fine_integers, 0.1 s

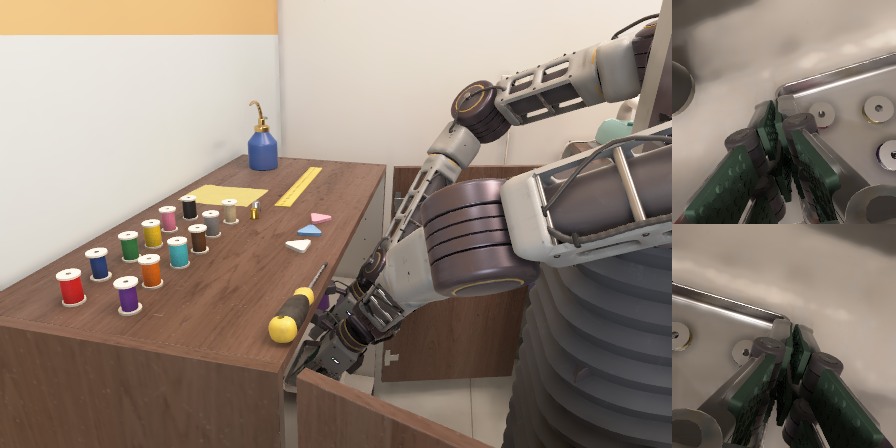R 619 -247 513, 60 1 -80, 0 -100 -1, 2. L 613 -91 513, 61 1 -79, 0 -100 -1, 2. Camera 388 639 1160, 21 -90 -37, -97 -23 1
61860,-24742,51347,-29713,-22,-9973,203,61328,-9051,51338,-29652,15,-10118,200

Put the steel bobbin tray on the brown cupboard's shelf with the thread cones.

64267,-24269,50348,-29672,-79,-9954,0,63840,-9344,50476,-29704,-51,-10253,0
